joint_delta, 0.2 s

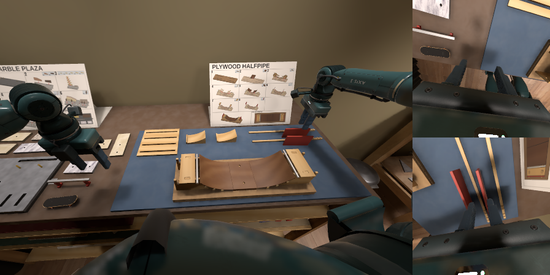R joints 102 65 -121 62 -77 76 -79, 479 -557 960, -2 -1 -100, 95 -30 -1, 26. L joints 77 52 -74 108 84 -97 -138, 441 227 1010, 0 -1 -100, -22 -98 1, 60. Torso joints 447. Base. Head -15 45. Camera 108 -21 1378, 68 -19 -71, -26 -96 0

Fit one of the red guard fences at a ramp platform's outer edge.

R487481506477507498461500 L500512503495501499483500 B500500500
